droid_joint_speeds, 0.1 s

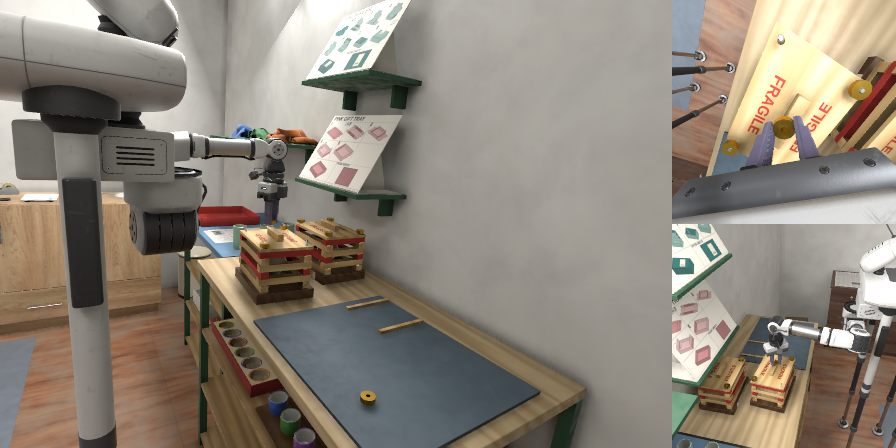R joints -95 109 84 100 70 92 -134, 609 330 227, 0 0 -100, 79 61 0, 27. Torso joints 645. Base. Camera 116 -753 490, 55 80 -21, 83 -55 9

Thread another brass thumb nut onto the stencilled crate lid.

[-0.33, 0.04, 0.12, -0.27, -0.05, -0.10, -0.73, 0.84, 0.000, 0.000, 0.000, 0.00]
